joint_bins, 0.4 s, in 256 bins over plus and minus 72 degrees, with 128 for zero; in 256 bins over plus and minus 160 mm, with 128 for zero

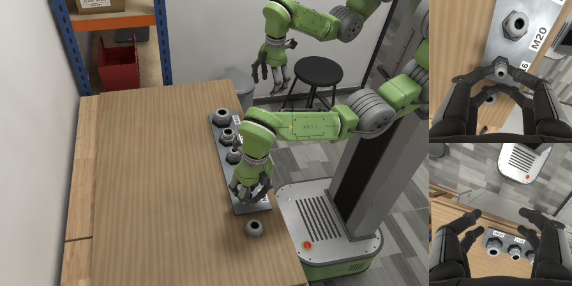R joints -20 -52 90 81 105 164 12, 349 -101 133, 0 0 -100, -39 92 0, 65, tips 18 -40 147, 18 40 147, -18 40 147, -18 -40 147. L joints 10 -11 68 49 51 -136 58, 506 271 61, 0 0 -100, -96 -30 0, 16, tips 19 16 146, 18 -16 146, -18 -5 143, -18 6 143. Torso joints 770. Base. Camera 709 789 832, -14 -68 -72, -98 19 1

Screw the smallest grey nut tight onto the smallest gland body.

128 128 128 128 128 128 128 131 128 128 128 128 128 128 128 128 128 128 128 128 127 138 113 136 131 124 46 3 128 128 128 128 128 128 128 128 128 128 128 128 128 128 128 128
